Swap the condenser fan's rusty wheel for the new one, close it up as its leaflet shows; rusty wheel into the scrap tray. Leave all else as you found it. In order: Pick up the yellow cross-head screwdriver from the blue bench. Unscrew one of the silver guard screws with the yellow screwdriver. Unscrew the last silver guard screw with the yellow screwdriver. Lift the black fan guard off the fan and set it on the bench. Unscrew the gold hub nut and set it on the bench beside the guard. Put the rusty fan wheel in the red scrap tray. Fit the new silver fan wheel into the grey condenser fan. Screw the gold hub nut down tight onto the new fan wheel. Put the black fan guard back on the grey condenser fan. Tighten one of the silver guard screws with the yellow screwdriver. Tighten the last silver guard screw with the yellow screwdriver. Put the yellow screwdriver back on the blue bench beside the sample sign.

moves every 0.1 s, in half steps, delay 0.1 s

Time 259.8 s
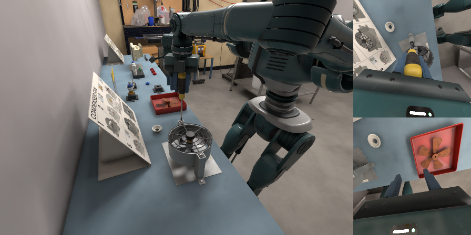C533 R489581449500600500470500595058e519516517 L502559392500600503599500485029e545501329

L500498500500380500500
L500500500500378500500e508470508
L500498500500378500500
L500498500500380500500
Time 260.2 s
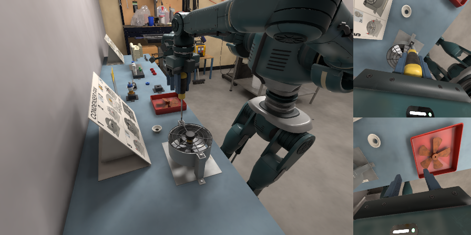C533 R489581449500600500470500595058e519516517 L502559392498600503575499566029e546496330

L500500500500378500500
L500500500500378500500e508468520
L500500500500380502500
L500498500500380502500
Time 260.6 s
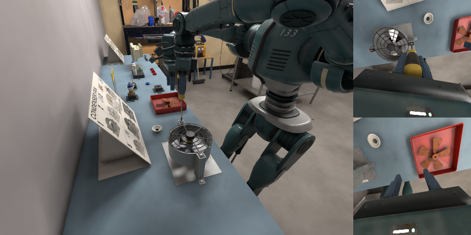C533 R489581449500600500470500595058e519516517 L502559392497600501497499600029e548490333

L502498500500380500500
L500498500500380500500
L500498500500378500500
L500498500500378500500e511470532
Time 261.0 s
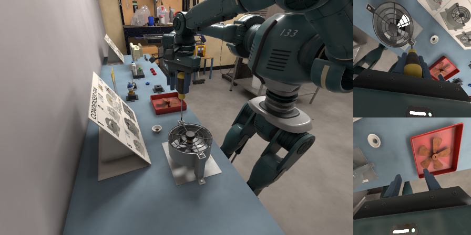C533 R489581449500600500470500595058e519516517 L502559392497600498422499563029e550484337

L498500500500386500500
L500508500500426500500
L500516500500480500500
L500514500500540500500
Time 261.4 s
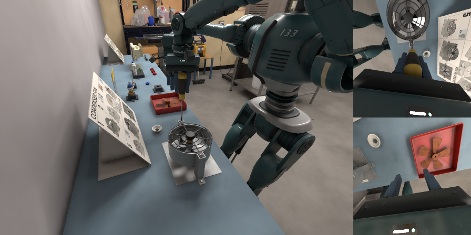C533 R489581449500600500470500595058e519516517 L502560392499600497400499503029e551480343

L500506500500586500500
L500504500500608500500
L500504500500614500500
L500506500500614500500
